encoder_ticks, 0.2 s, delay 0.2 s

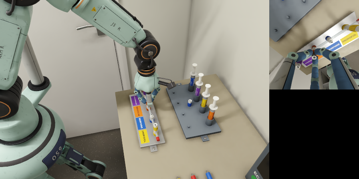R joints -28 20 111 -6 41 164, 383 210 61, 0 0 -100, -67 -74 0, 10, tips 0 -13 146, 12 3 145, -9 9 146. Torso joints 255. Base. Camera 517 -303 650, -24 67 -70, 96 25 -9
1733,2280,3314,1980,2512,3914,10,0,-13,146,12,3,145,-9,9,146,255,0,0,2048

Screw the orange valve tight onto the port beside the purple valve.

1736,2250,3295,1990,2540,3689,24,0,-20,146,18,8,146,-17,12,146,255,0,0,2048
